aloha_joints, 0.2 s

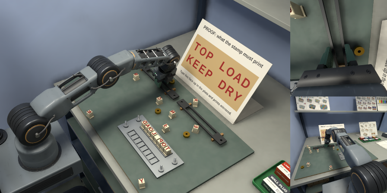R joints -6 70 40 16 70 -90, 692 117 41, 0 27 -96, 100 1 0, 35. Torso joints 504. Base. Camera -12 -851 1070, 39 62 -69, 84 -54 0
[-0.105, 1.222, 0.692, 0.287, 1.213, -1.572, 0.37, 0.504, 0.000, 0.000, 0.000]

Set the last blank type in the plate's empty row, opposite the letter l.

[-0.105, 1.222, 0.692, 0.289, 1.213, -1.573, 0.50, 0.504, 0.000, 0.000, -0.001]
